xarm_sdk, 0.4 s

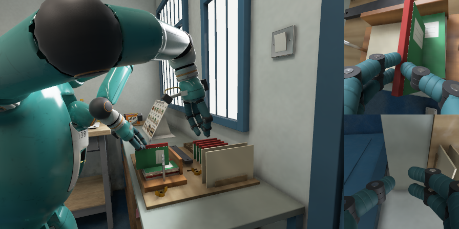R 496 -243 265, 27 0 -96, -6 100 -2, 15, tips 0 -17 145, 12 16 146, -12 16 146. L 348 20 161, 55 42 -72, 11 -89 -44, 0, tips 0 7 143, 12 -9 146, -12 -12 148. Base. Camera 286 -734 392, 24 96 -15, 97 -25 -4
right.set_servo_cartesian([495.9, -242.8, 265.4, -178.8, 15.5, -176.3])
right.set_gripper_position(101)
right.move_thumb(0.0, -16.5, 145.4)
right.move_index(11.5, 15.7, 146.1)
right.move_middle(-11.5, 15.5, 146.3)
left.set_servo_cartesian([348.0, 20.4, 160.8, -148.7, -32.8, -11.2])
left.set_gripper_position(2)
left.move_thumb(0.0, 7.3, 143.2)
left.move_index(11.5, -8.7, 146.0)
left.move_middle(-11.5, -11.6, 147.6)
base.move(0.0, 0.0, 0.0)

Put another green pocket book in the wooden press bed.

right.set_servo_cartesian([496.3, -242.9, 265.9, -178.8, 15.5, -176.3])
right.set_gripper_position(105)
right.move_thumb(0.0, -16.9, 145.5)
right.move_index(11.5, 16.1, 146.2)
right.move_middle(-11.5, 15.9, 146.4)
left.set_servo_cartesian([347.9, 21.3, 158.6, -149.0, -32.3, -11.2])
left.set_gripper_position(62)
left.move_thumb(0.0, 11.9, 143.2)
left.move_index(11.5, -12.3, 145.6)
left.move_middle(-11.5, -14.8, 146.9)
